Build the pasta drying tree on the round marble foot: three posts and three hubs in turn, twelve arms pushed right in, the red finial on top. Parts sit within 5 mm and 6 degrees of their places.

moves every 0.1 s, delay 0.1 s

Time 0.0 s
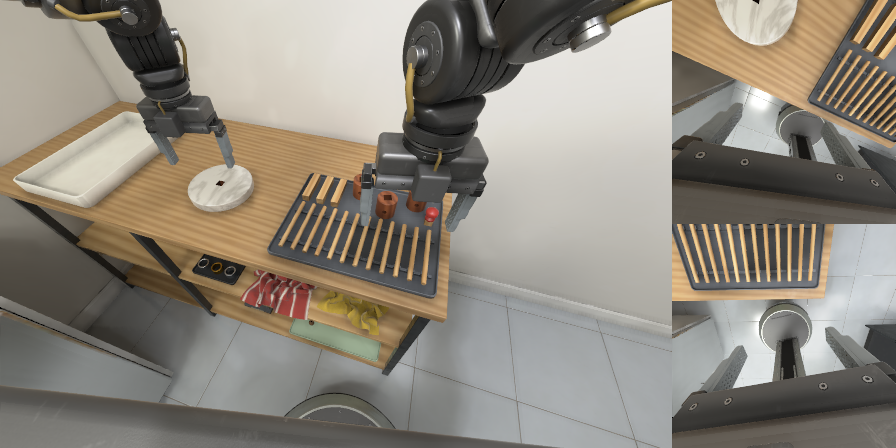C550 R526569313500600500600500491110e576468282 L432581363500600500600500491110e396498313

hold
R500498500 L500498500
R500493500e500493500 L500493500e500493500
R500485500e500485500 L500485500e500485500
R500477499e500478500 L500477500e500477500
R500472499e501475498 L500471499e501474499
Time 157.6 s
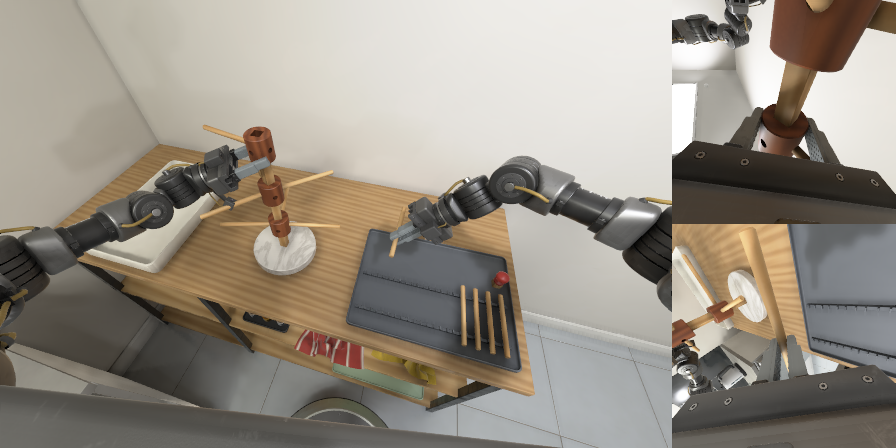C550 R535632356430571505569569478011e622572304 L462583377593472523476500597057e370585300

R447457543508503518500
R447457543507503518500
R447456542507504517500
R448456541507504517500
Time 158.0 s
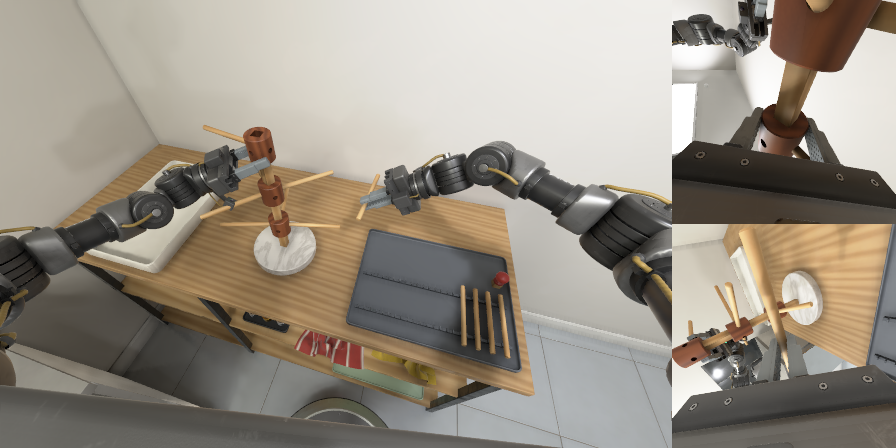C550 R515616372415551513549585483011e610574311 L462584377593472523476500597057e370585300

R448455540507504517500
R448455540507504517500
R448455539507505516500
R447455538507506517500
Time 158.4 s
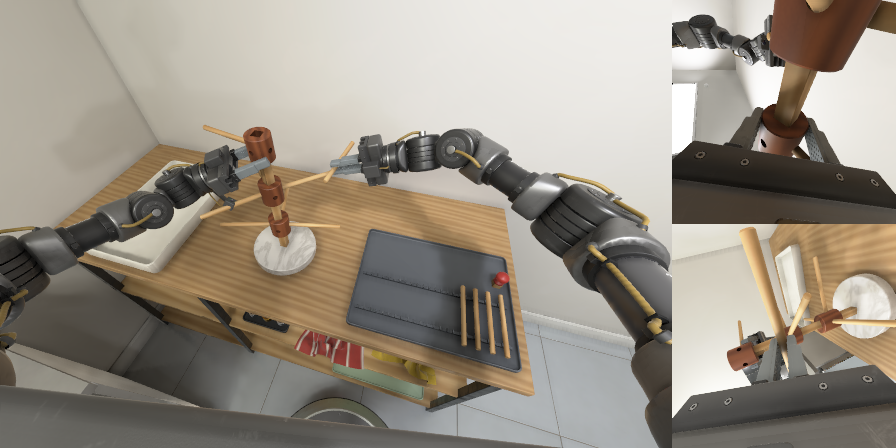C550 R496599387407530520528595489011e594575318 L462583377593472523476500597057e370585300

R446456531508506518500e448501510
R447461522508506519500e452506505
R462475507505505513500e471510500
R478490495
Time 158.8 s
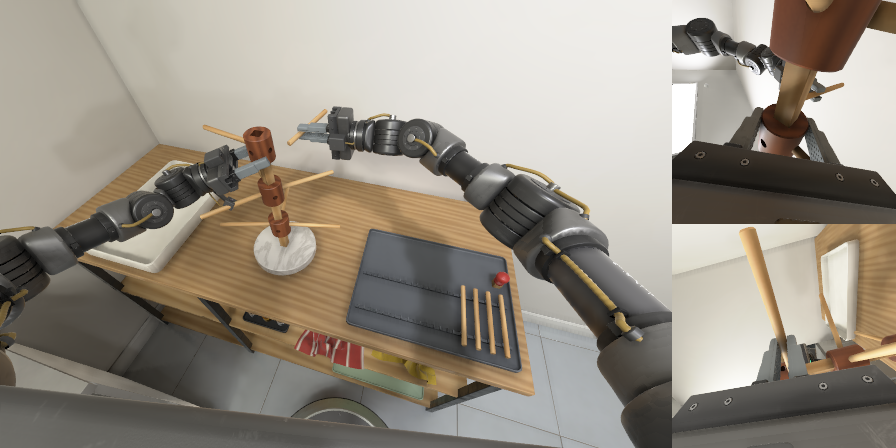C550 R478583398404509527508600497011e574574322 L462583377593472523476500597057e370585300

R492499491
R498501493
hold
hold
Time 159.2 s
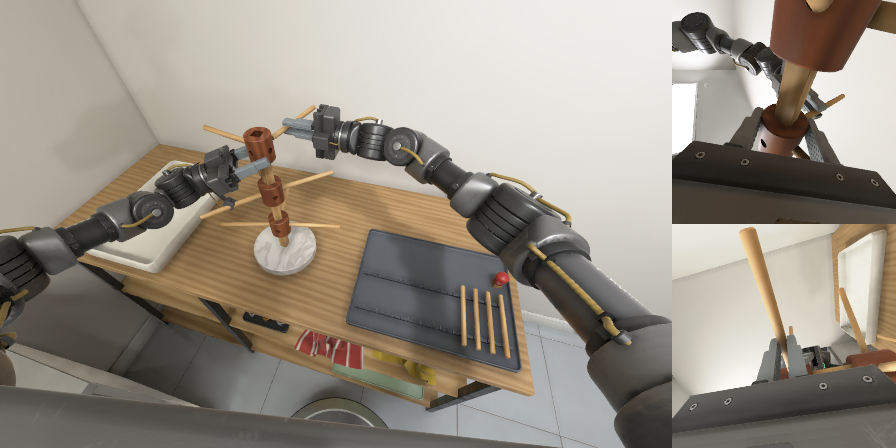C550 R470579397405500531500600500011e572578321 L462583377593472523476500597057e370585300

hold
hold
hold
R498501500501500500504
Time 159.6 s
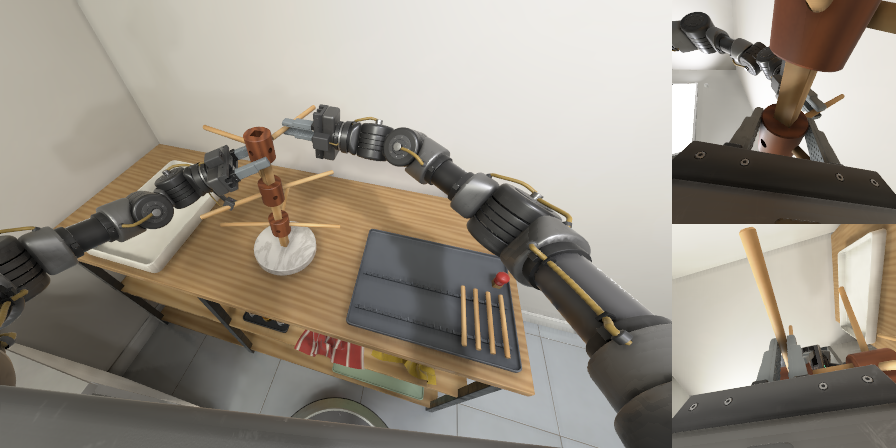C550 R470579397405500531500600500011e572578321 L462583377593472523476500597057e370585300

R496502499
R495502496
R495501494
R495500491
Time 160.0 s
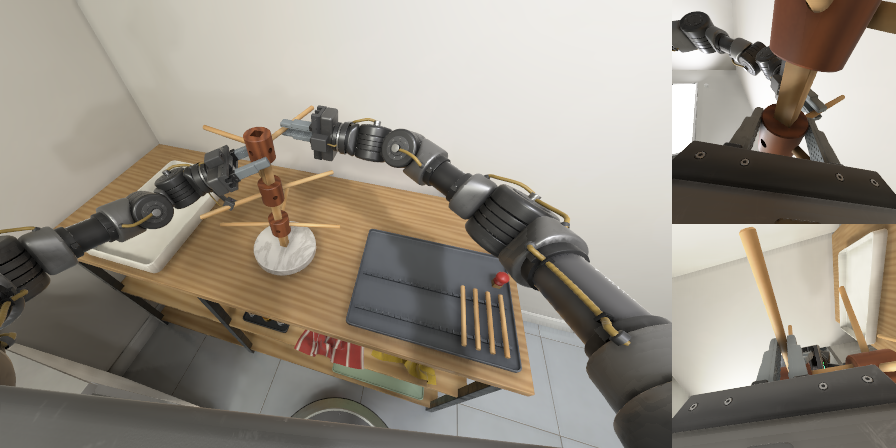C550 R469579396405500531500600501011e571579321 L462584377593472523476500597057e370585300

R494500490
R494501491
R495501493
R496501495
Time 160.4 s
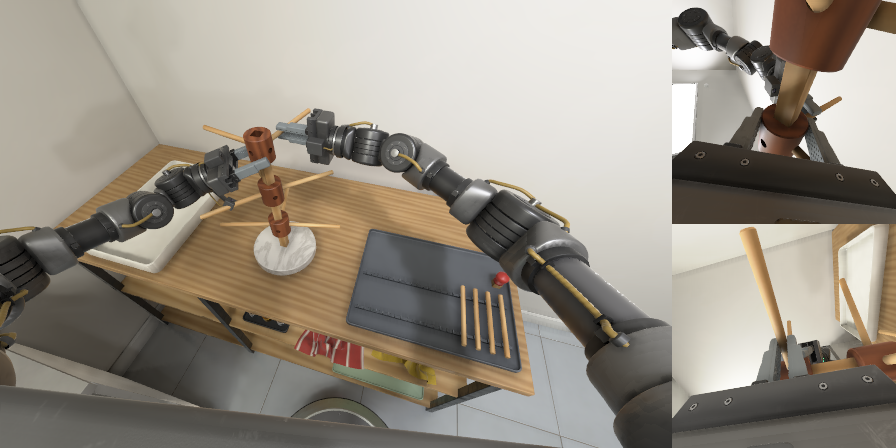C550 R467579393405500531500600501011e572581320 L462583377593472523476500597057e370585300

R497501497
R499501499500499500500
hold
R499500500
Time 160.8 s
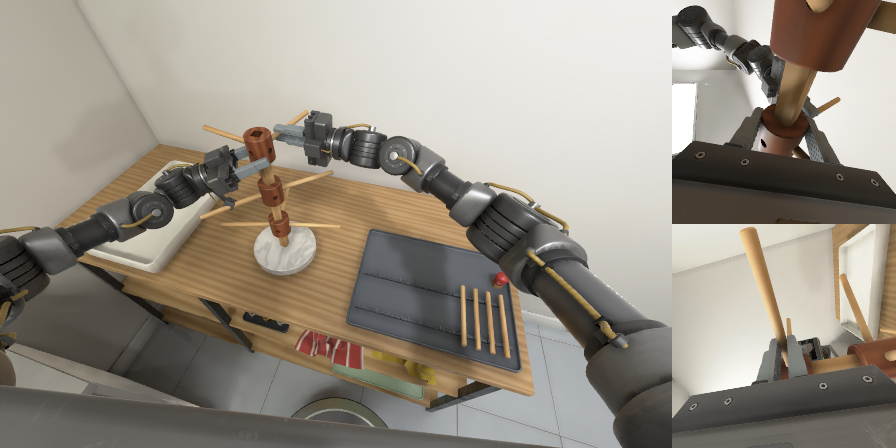C550 R466579391405500531500600501011e573582320 L462584377593472523476500597057e370585300

hold
L499504501499500501500
R499501500499500501500
R500502500497500502500
R500502500496500502513
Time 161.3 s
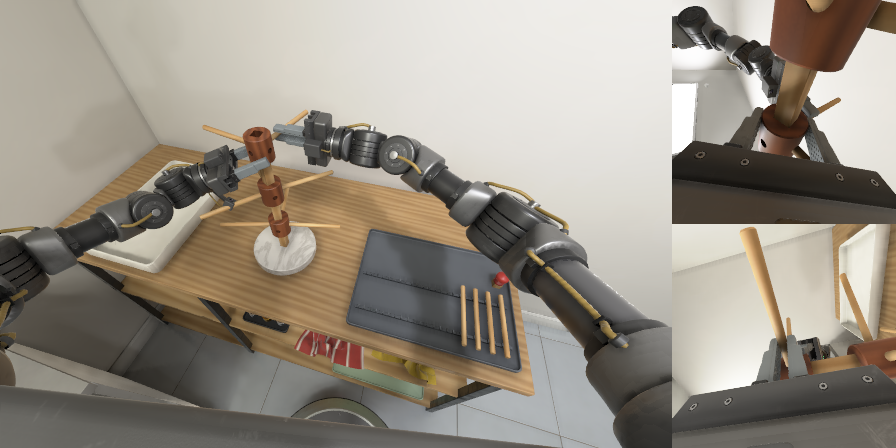C550 R466579391405500530500600501011e572582320 L462583377593472523476500597057e370585300

hold
hold
hold
hold
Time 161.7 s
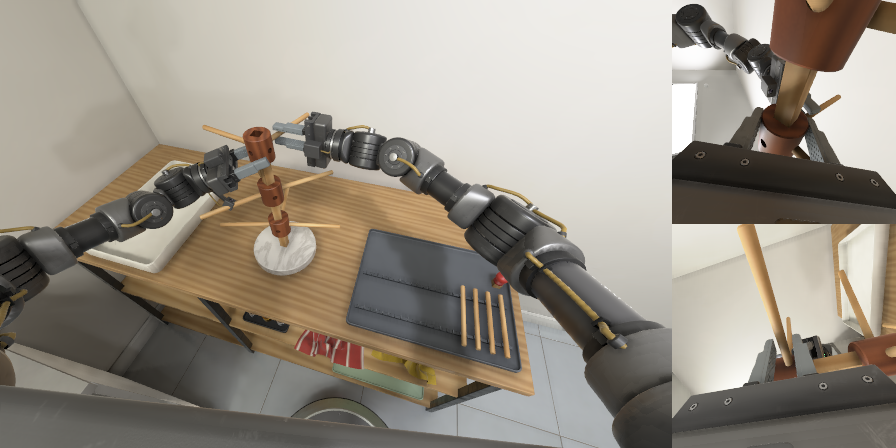C550 R465580390405499531498600497024e572583320 L462584377593472523476500597057e370585300

hold
R512501500 L501505500
R524501498501500499500
R539503496507499492500
R547504492514497484500e549480499
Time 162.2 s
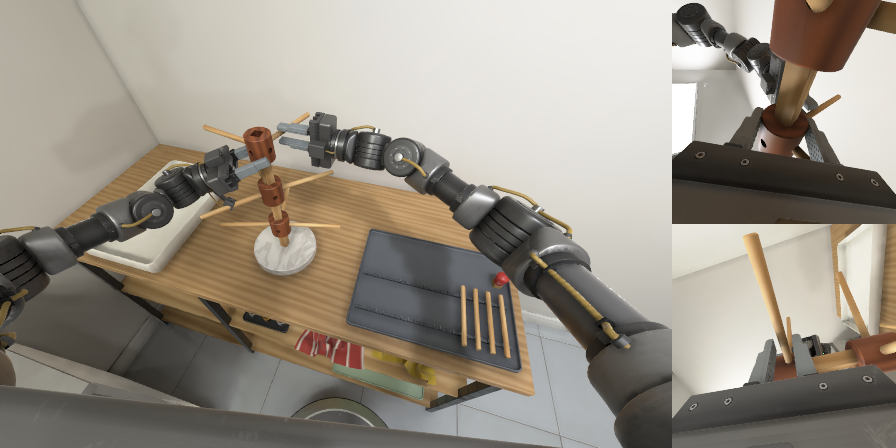C550 R470580390405499531498600497024e576584319 L462584377593472523476500597057e371585300

R551508488520494478500e554468499
R550512483522491476500
R548516480523487475500
R547518478523485475500
